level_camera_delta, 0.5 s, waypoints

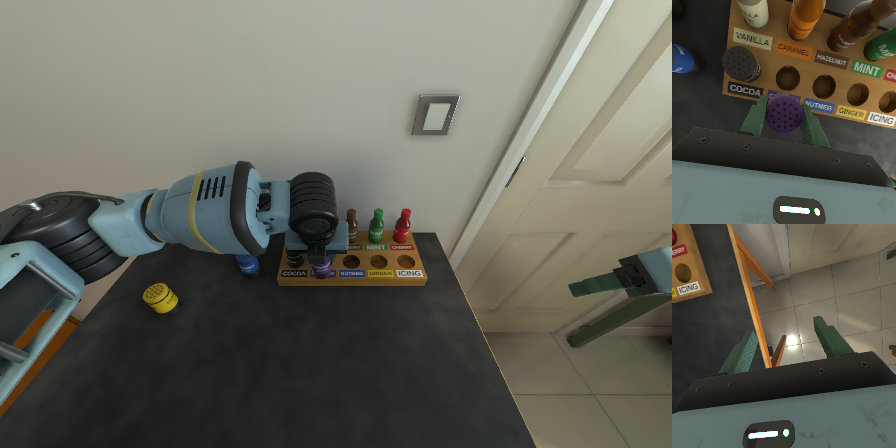R 427 311 192, -1 94 34, 100 1 0, 79. L -35 390 325, -1 94 33, 100 1 0, 43. Base. Head 0 42. Camera 1351, 0 67 74, 100 0 0

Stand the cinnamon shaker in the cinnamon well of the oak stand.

R499500501500499499500 L504510547501500501496 B500500500
